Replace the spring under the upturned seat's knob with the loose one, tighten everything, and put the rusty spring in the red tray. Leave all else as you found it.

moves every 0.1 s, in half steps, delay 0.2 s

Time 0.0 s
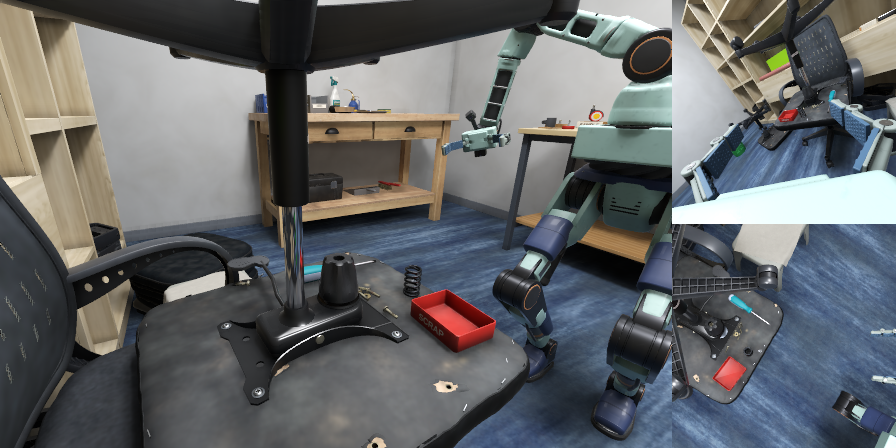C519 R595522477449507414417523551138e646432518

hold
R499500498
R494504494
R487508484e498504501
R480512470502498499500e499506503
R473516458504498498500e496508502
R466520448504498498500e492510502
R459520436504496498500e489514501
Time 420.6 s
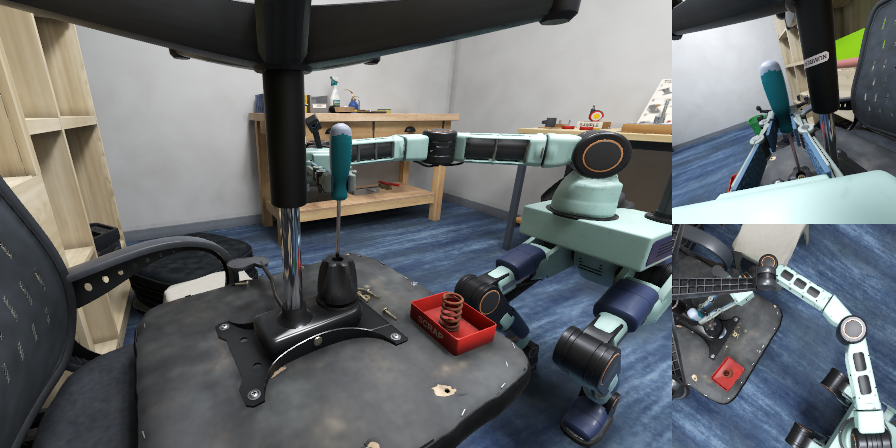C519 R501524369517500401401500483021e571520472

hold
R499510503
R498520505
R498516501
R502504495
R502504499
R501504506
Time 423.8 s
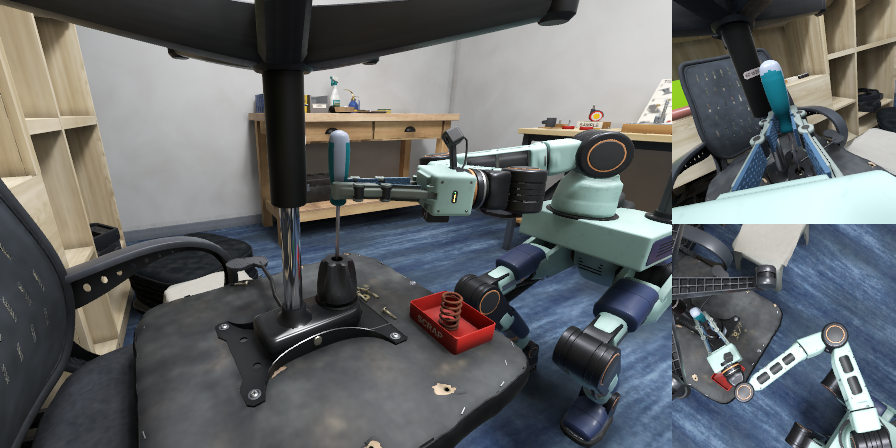C519 R504527368400499497497500600021e568535458

R499492503502462504500
R500496504500450504500
R503498505498442505500
R502498508498438505500e568486641
R502500508499436503500
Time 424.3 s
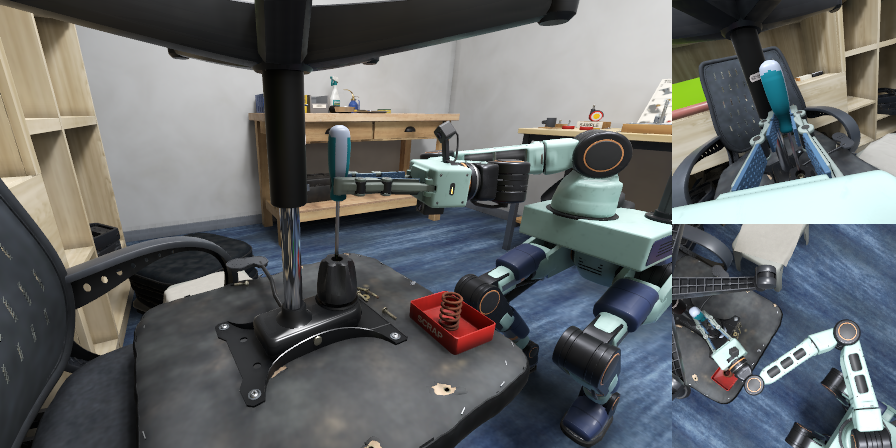C519 R504525368403498476476500597021e572534473

R500502504500434500500
R497502506502434499500
R497500506502434499500
R494498506504434498500
R492498502504436498500
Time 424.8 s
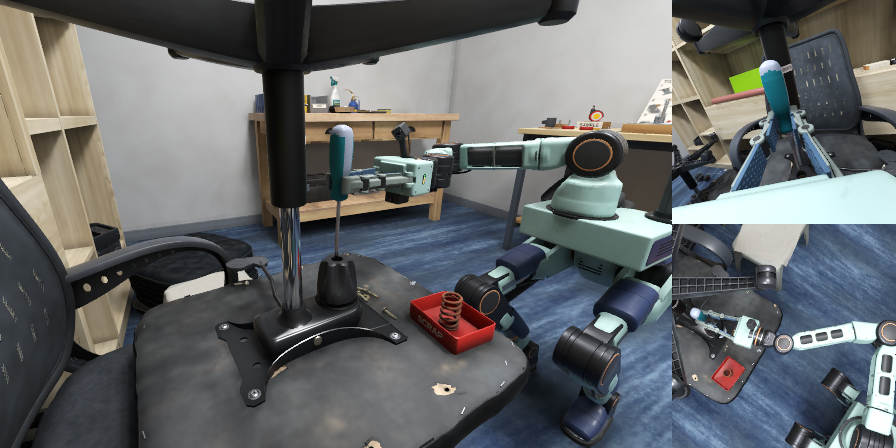C519 R503525370433495426426500568021e589531501

R493498499504438498500
R494498497504444498500
R497498495504452498500e445486421
R498498496504464500500
R500500500503482501500
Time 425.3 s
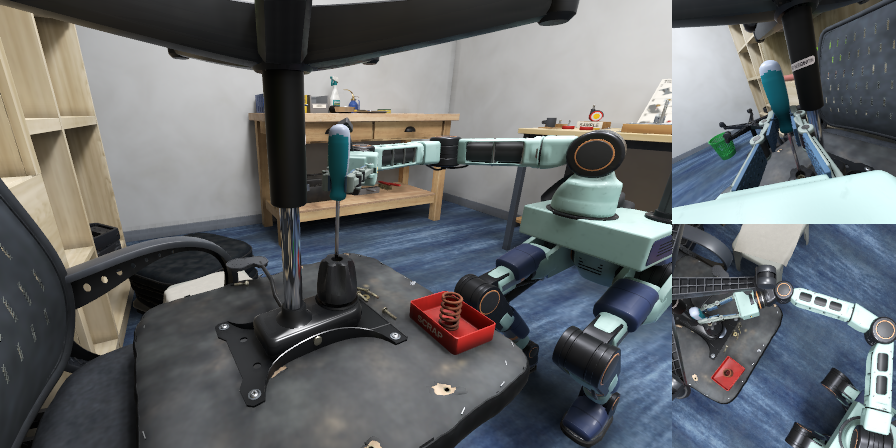C519 R501524370486498401401500514021e582526493

hold
hold
hold
R500500500500514500500
R501500502500528500500
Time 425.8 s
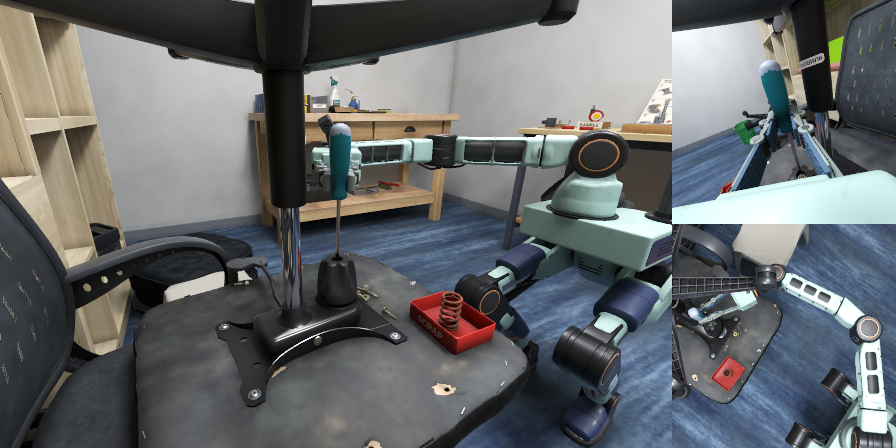C519 R501524370503500400400499497021e576524484

R503498505500538500500
R504500503500542500500
R504500500498544501500
R506500499498548501500
R504500500500552500500
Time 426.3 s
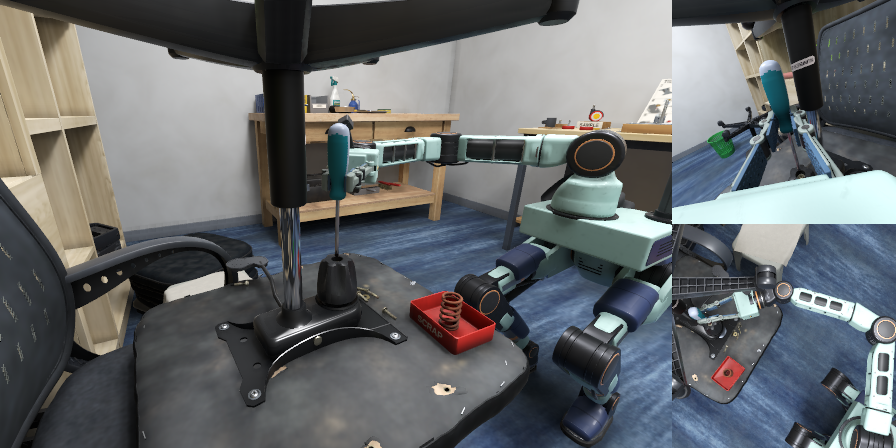C519 R502524370476500403403500524021e584524497

R504498498500552500500e505482509
R503500496500554500500
R501498497498556501500
R502498499500554500500
R502498499500550500500
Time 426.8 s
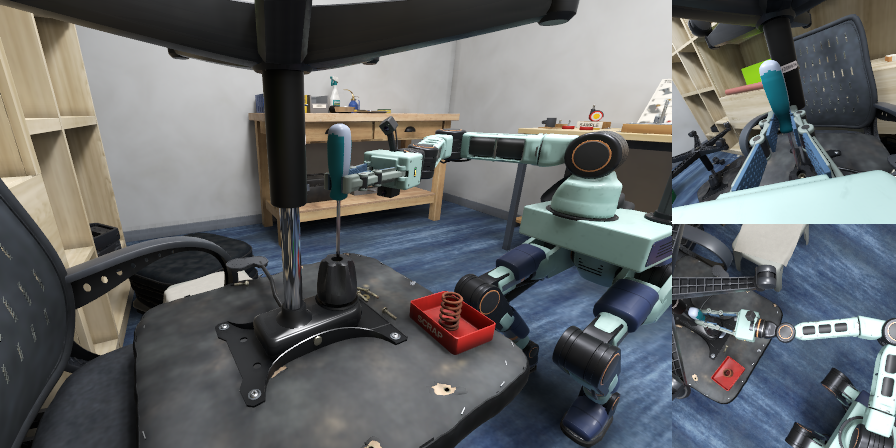C519 R503524369434500425425500566021e588521501

R499498498500548500500
R498500496500546500500
R498498496498540501500
R498498496498534501500e465512421
R499500498500520500500
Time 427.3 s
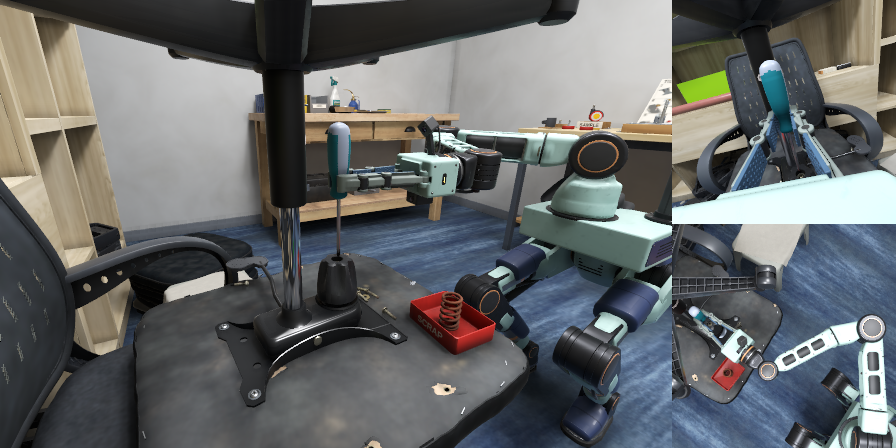C519 R504524369407500463463500593021e575519483

hold
hold
hold
hold
hold
R498498501
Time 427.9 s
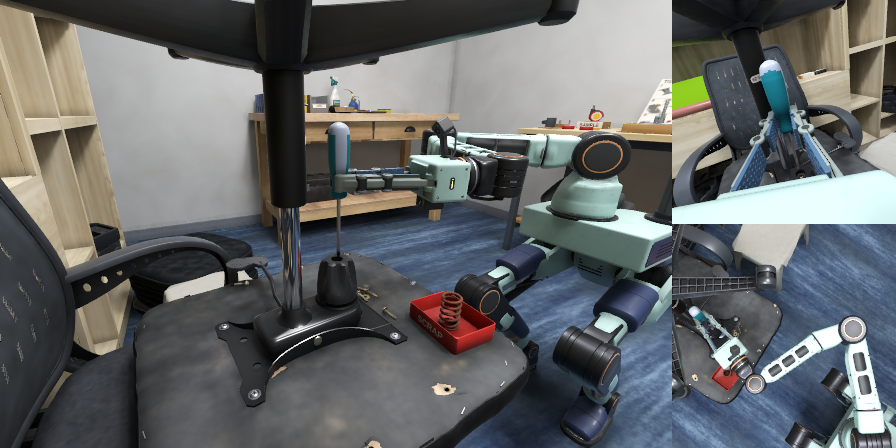C519 R504524368402500478478500598021e571520472

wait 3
R501510502
R503520501
R499516498
R495506498
R499502498
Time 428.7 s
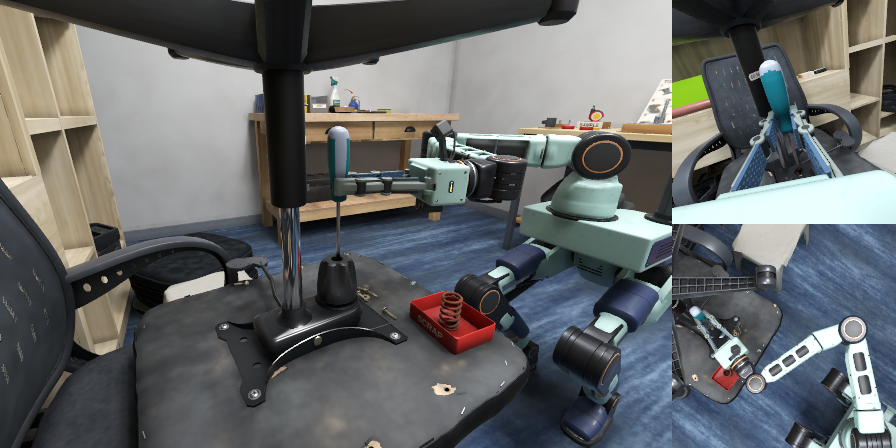C519 R504526369402500478478500598021e571521472

R506502499
R504502498
R494502497500502500500
R495504498500510500500
R500504500500520500500
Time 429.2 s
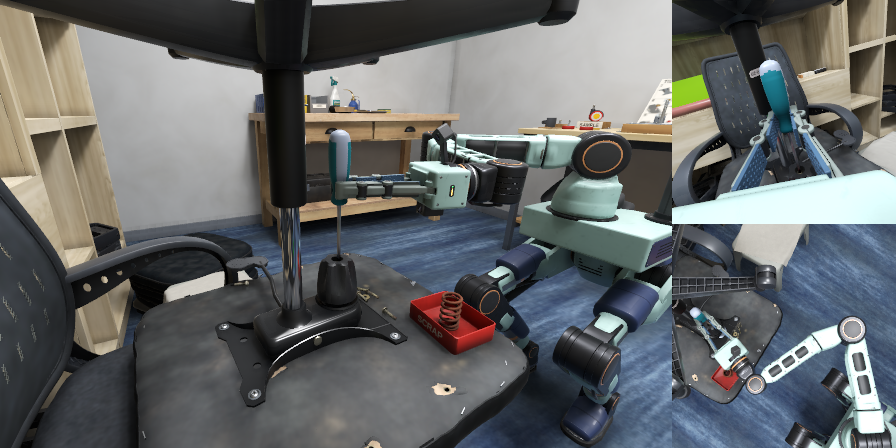C519 R504527368402500478478500598021e571522472

R504500498501528502500
R503498496500528500500
R502494499499518498500
R500490500499502498500
R499488503499482498500
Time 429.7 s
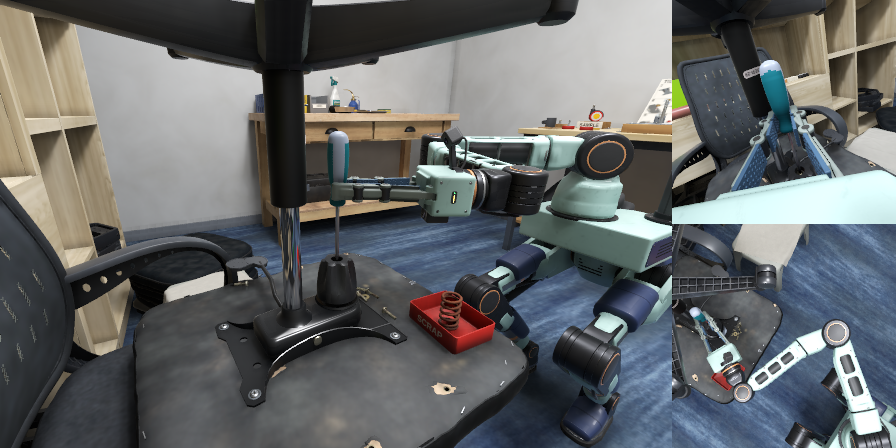C519 R504527368400499497497499600021e567523458

R497490504502464499500
R496494505502450499500
R496498502501442497500
R497500504501436497500
R499500503501434497500
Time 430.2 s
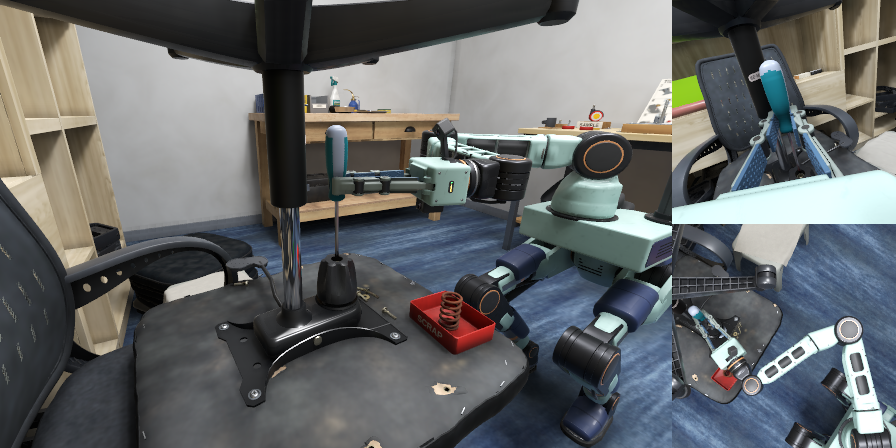C519 R503525368403501477477499597021e571521473

R499498503501436497500
R499498503500436500500
R500500504500436500500
R498500505500436500500
R497498506500436500500
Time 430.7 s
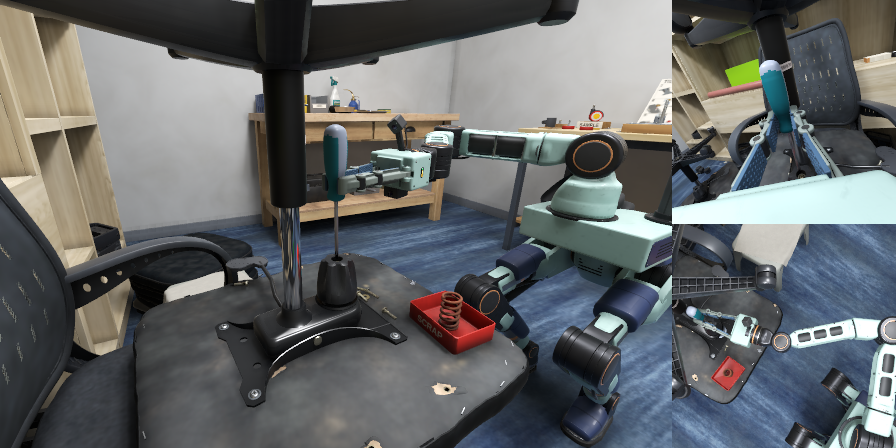C519 R502524368433502426426500567021e587519500

R497498506498438501500
R497498506497442499500
R498500501497452499500
R500498500498464501500
R500498500498482501500
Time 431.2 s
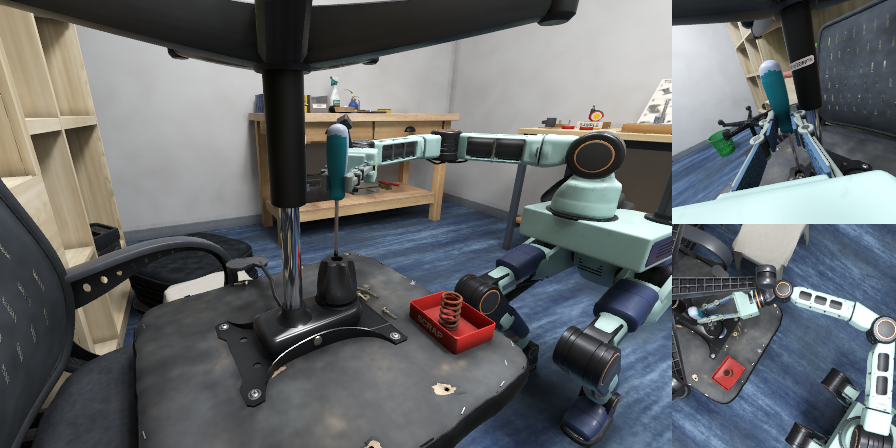C519 R501524370486501401401500514021e582522493

hold
R502500499
hold
R500504500500498500500
R496514502500494500500
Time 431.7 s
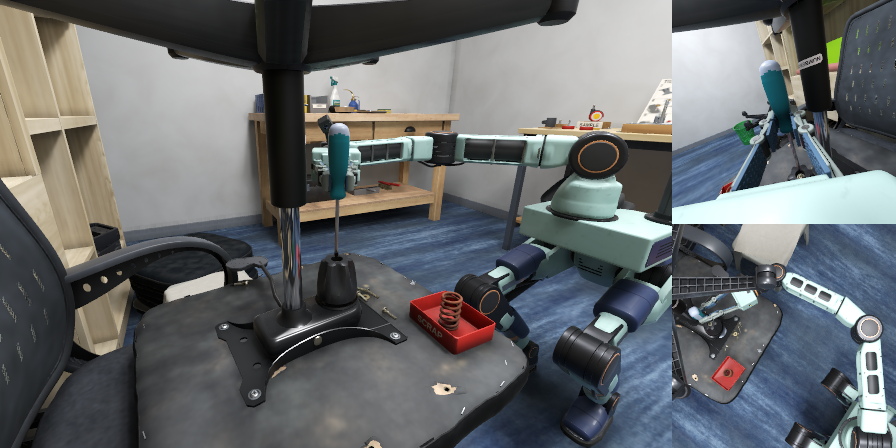C519 R501524370502500400400499498021e576522484

R498518501500492500500
R500512496
R502504495
R503504501502500499500
R501506506
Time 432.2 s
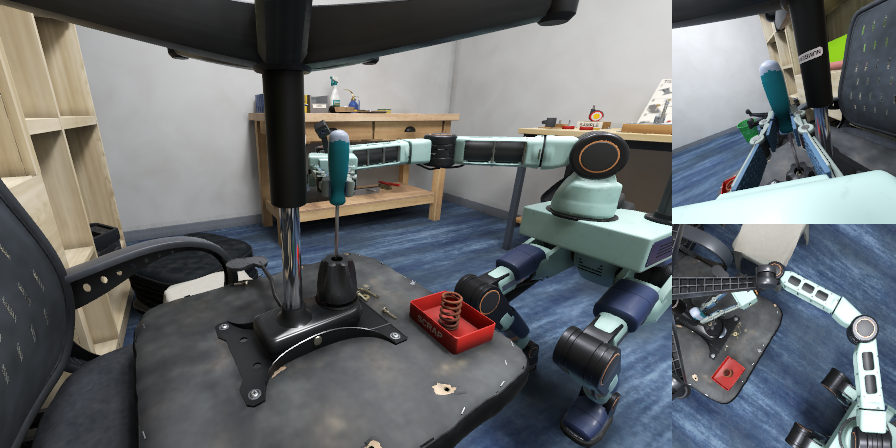C519 R501526370506500400400499494021e575524481

R502506499
R503506494502504499500
R500506496502514499500e516506530
R500504500500526500500
R501504502500540500500
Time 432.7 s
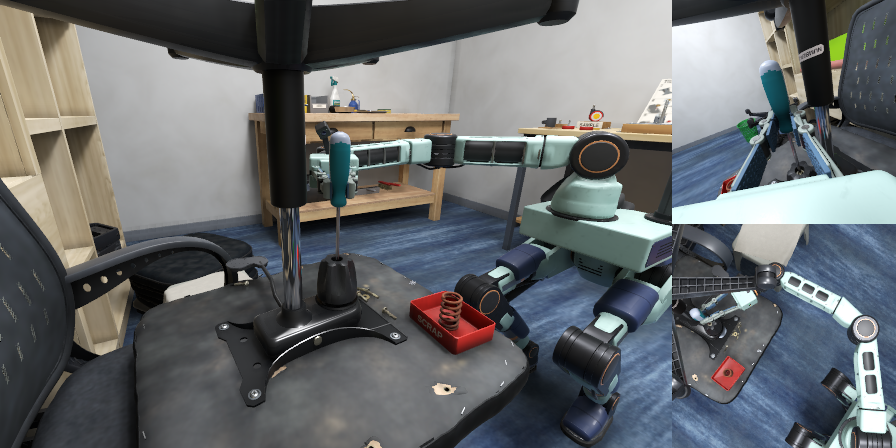C519 R501527370505500400400500495021e575523482

R503504501500548500500
R504504500500550500500
R504504500501548502500
R506504499501550502500
R504504498500550500500
